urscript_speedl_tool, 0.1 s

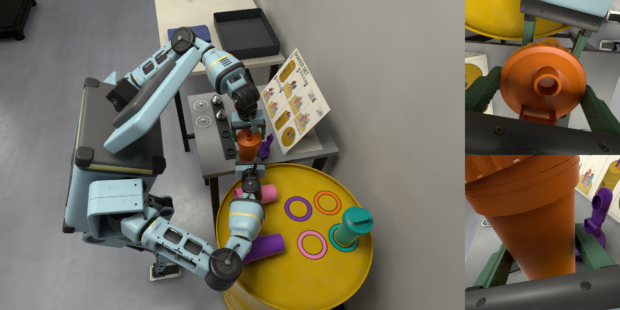R 70 971 727, -4 21 98, 100 1 3, 71. L 70 867 729, 10 99 0, -99 10 -4, 95. Base. Camera 1078, 1 80 60, 100 -1 0

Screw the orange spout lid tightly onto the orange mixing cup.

speedl(in_tool([0.000, 0.000, 0.000, 0.00, 0.00, 0.00]), a=5) # right
rq_move(113) # right
speedl(in_tool([-0.009, 0.001, 0.019, -0.29, -0.02, -0.01]), a=5) # left
rq_move(57) # left
set_base([0.000, 0.000, 0.00])
